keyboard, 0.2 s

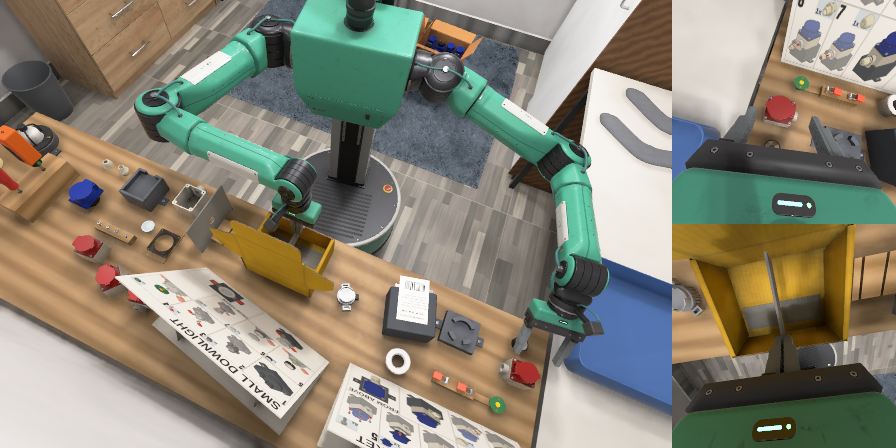R -62 853 441, -3 100 -4, -91 -1 41, 2. L 497 848 131, -19 76 -62, -95 0 30, 78. Base. Camera 964, 4 88 47, 100 -5 0

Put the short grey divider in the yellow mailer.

R> a1 f13 q1 x2
